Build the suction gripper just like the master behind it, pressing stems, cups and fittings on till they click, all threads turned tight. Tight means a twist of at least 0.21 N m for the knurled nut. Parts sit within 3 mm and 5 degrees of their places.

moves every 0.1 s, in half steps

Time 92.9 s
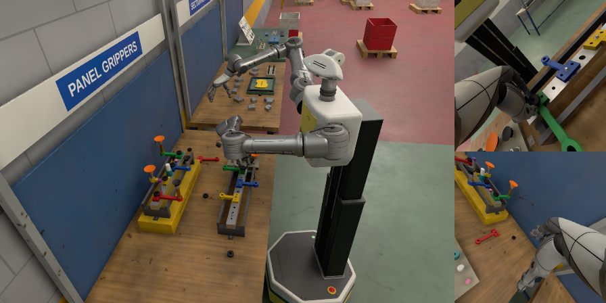C536 R477705665500600500403500475103t509490633i525612635m506613635r489613631e588640683 L506761566501600501413500550010t516467633i516431635m507451568r489454560e497680500

L498498487496570502500t503462483e517498551
L497498489498558503500t503463483e513496542
L495498488498548503500t503462482
L494498490498544503500t503462482
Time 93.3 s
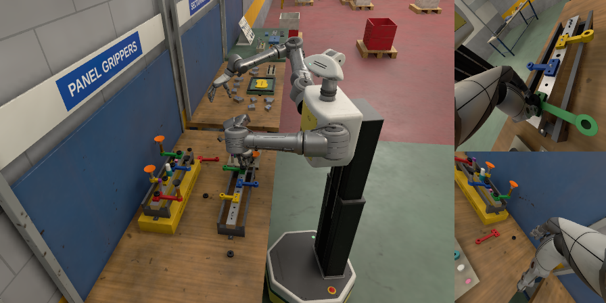C536 R477705665500600500403500475103t509490633i525612635m507613635r489613631e588640683 L507761566501600501440500580010t516467634i516431635m507451568r489454560e500679508

L493498492498542503500t503462482
L493498492498540503500t503462482
L493498492498542503500t503463482
L492498491498542503500t503463482
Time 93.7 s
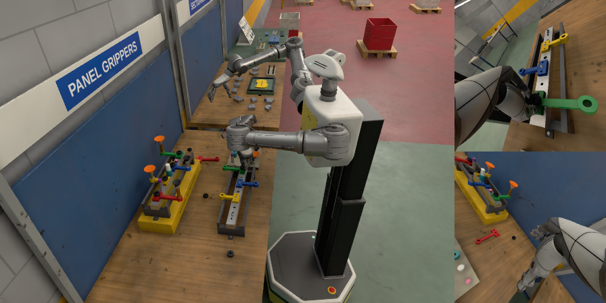C536 R477705665500600500403500475103t509490633i525612635m507613635r489613631e587640683 L508761566501600500466500594008t516466633i516431635m507451568r489454560e501678511

L487498490500540504500t502472488i506532486e504488514
L484498491500524504500t500491498i502510497
L482498492500510504500t500502501i500498500
Lt500503500
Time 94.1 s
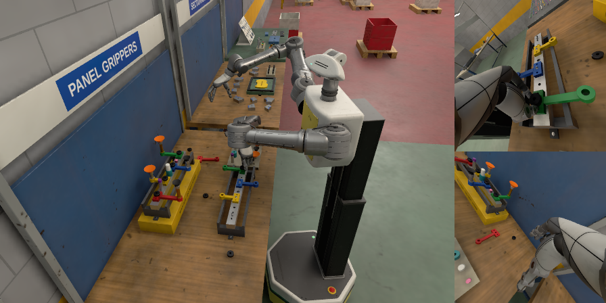C536 R477705665500600500403500475103t509490633i525612635m507613635r489613631e587640683 L508761566502600500480500598010t516467633i516429635m507451567r489454560e501677513

Lt500502500i500499500
Lt500502500i500499500
Lt499503500i500497500
Lt499507500i501493500m500501504r500501503
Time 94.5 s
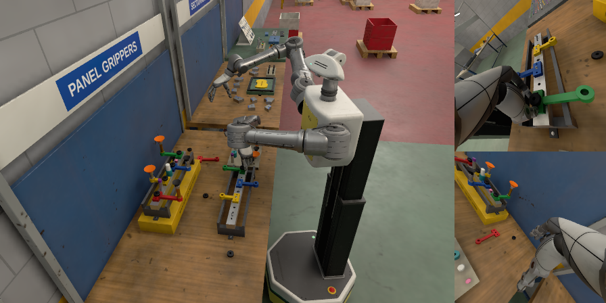C536 R477705665500600500403500475103t509490633i525612635m507613635r489613631e587640683 L508761566502600500480500598014t515470633i516428635m507451568r489454560e501677513

Lt499508501i501489500m500501506r500502506
Lt499507501i501488500m500500506r500503507
Li501493500m499500507r500502507
Lt500501500i501500500m499500506
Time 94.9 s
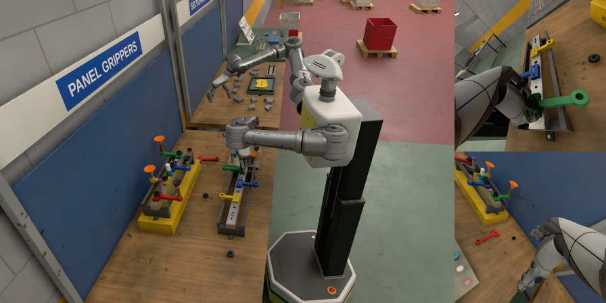C536 R476705665500600500403500475103t509490633i525612635m507613635r489613631e587640683 L505761565500600500480500598028t514478634i517416635m507452576r489457569e501677512

L507496500499496502500i500504500m500501505r500500503
L507496500499468502500i500505500
L503498499502440501500
L499498497502424501500m500500501r500500501
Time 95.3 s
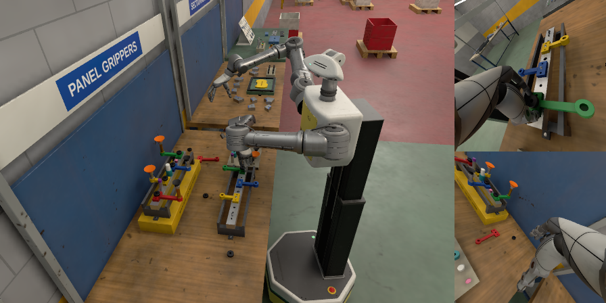C536 R477705665500600500403500475103t509490633i525612635m506613635r489613631e588640683 L506761565499600500453500588024t514477634i517421635m507453580r489457571e501678511

L499498495500422500500e491512472
L500498496501422498500
L504498498501426498500
L504498498501452498500
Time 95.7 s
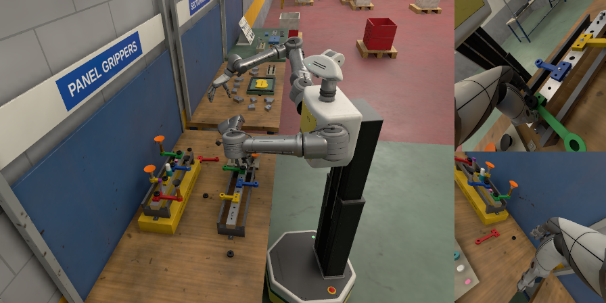C536 R477705665500600500403500475103t509490633i525612635m506613635r489613631e588640683 L506761565500600500414500552024t514477634i517421635m507453580r489457571e498681503

hold
hold
hold
L503498499t500498500i499502500
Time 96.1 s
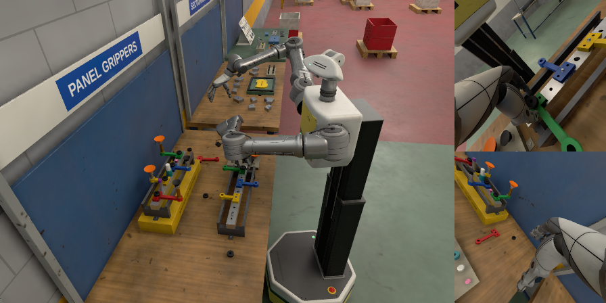C536 R477705665500600500403500475103t509490633i525612635m506613635r489613631e588640683 L506761565500600500413500549024t514477634i517421635m507453580r489457571e498682501

L504498500501500503500t500495500i500504500
Lt501482496i502517496m500500497r500499497
Lt500499500i500501500m499500500r500499500
Li499500501m500500501r500500501
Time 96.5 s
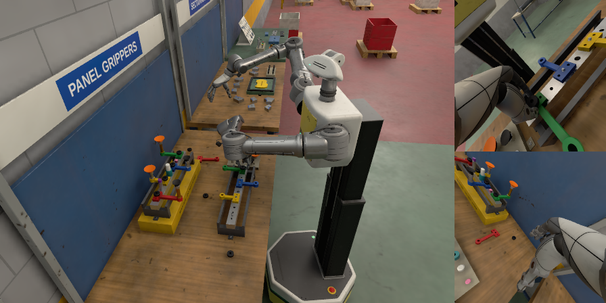C536 R477705665500600500403500475103t509490633i525612635m506613635r489613631e588640683 L506761565499600500413499549015t515471633i517427635m507453579r489456570e498681501

Lt500489498i501510498m500500501r500501500
Lt503471491i504528491m500500497r500500497
Lt505459482i507538481
Lt504465485i506533485m500500496r500500497
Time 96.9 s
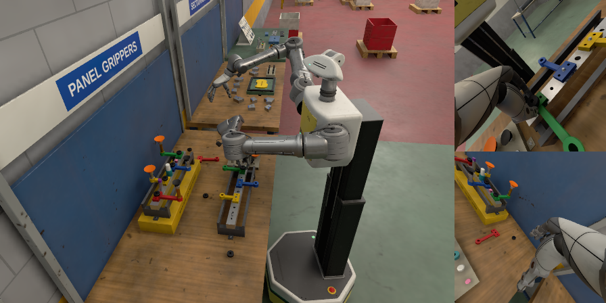C536 R477705665500600500403500475103t509490633i525612635m507613635r489613631e588640683 L506761566499600500413499549010t516468633i517430634m507453577r489456568e498681501

Lt504462483i506536483m500500497r500500497
Lt504463483m500500497r500500497
Lt504463483m500500497r500499497
Lt504463483m500500497r500499497
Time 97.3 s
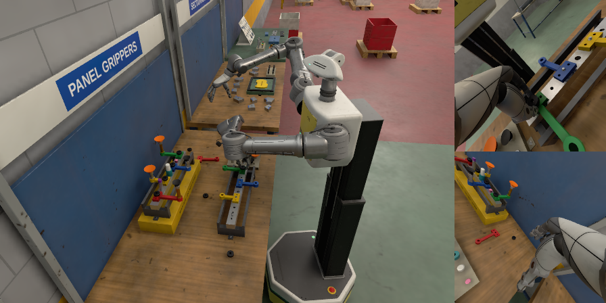C536 R477705665500600500403500475103t509490633i525612635m507613635r489613631e588640683 L506761566499600500413499549010t516468633i517430634m507453573r489456564e498681501

Lt504463483m500500497r500499497
L501498494500504500500t504463483i506536482m500500497r500499497
L501498494500520500500t504463483m500500497e505494519
L503498495500540500500t504463483m500499498r500499498
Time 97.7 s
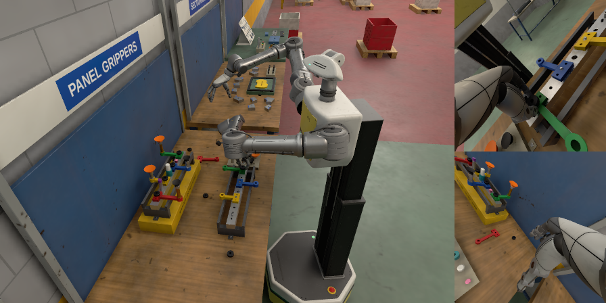C536 R477705665500600500403500475103t509490633i525612635m506613635r489613631e588640683 L506761566500600500418499557010t516468633i516430634m507453569r489455561e498681502

L502498497500550500500t504463483m500499498r500499499
L500498496499552502500t504463483m500499499
L501498494499552502500t504464483m500499499e511490537
L500498493499552502500t504464483
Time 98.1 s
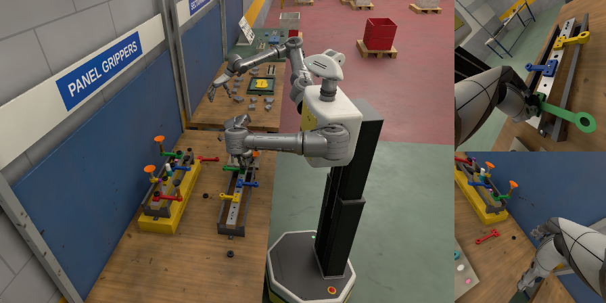C536 R477705665500600500403500475103t509490633i525612635m506613635r489613631e588640683 L506761565500600500443499582011t516468633i516430634m507452568r489454560e500680508

L500498496499554502500t504463483
L502498497499554502500t504463483
L504498498500552500500t504463483
L499498497499552502500t504463483
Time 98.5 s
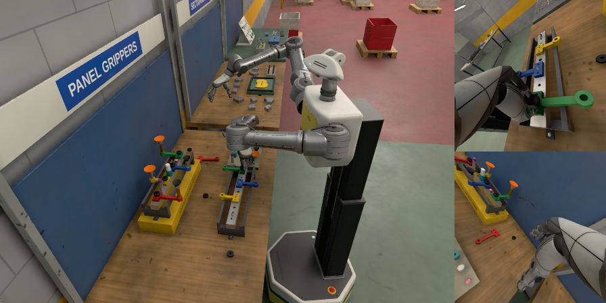C536 R477705665500600500403500475103t509490633i525612635m507613635r489613631e588640683 L507761566500600500476500597010t516467633i516430634m507451568r489454560e501678511

L495498497499552502500t503464483e505484515
L493498496499548502500t502473489i505528488
L491498495499532502500t500491497i501510497
Lt500502500i500499500
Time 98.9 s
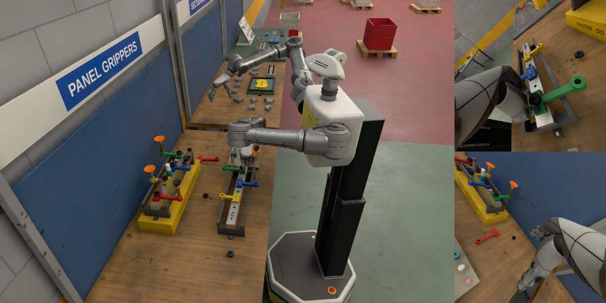C536 R478705665500600500403500475103t509490633i525612635m507613635r489613631e587639683 L508761565500600499504501600010t516466633i516430634m507451568r489454560e502676513

L488498497t500502500
Lt500501500i500499500
L498498499502500501500t500499500
Lt500501500i500498500
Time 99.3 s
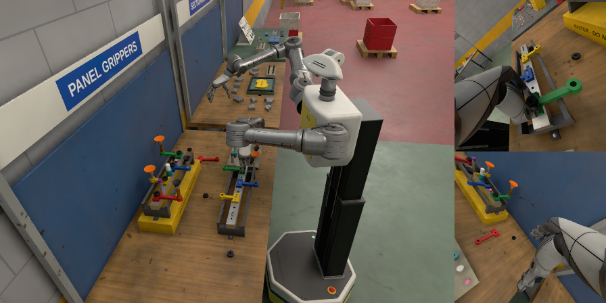C536 R476705665500600500403500475103t509490633i525612635m506613635r489613631e587639683 L505761565500600500504500600015t515470633i516427635m507451568r489454560e501675513

Lt499507500i500494500m500501504r500501503
Lt499509501i501492501m500502507r500502506
L504498498t499506501i500495501m500502508r500503507
L504498498500492500500i500499501m500500507r500502507
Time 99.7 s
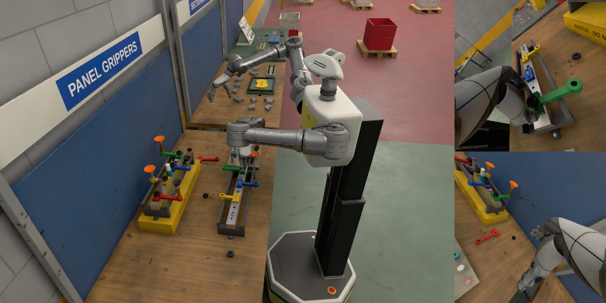C536 R477705665500600500403500475103t509490633i525612635m506613635r489613631e588639683 L506761565499600500504500600025t514478634i516419635m507454575r489457567e501675513

L501498498500458500500i500502500m500500505
L501500498500422500500m500500504r500500503e500520493
L502500497500404500500m500500502
L504498498503400499500
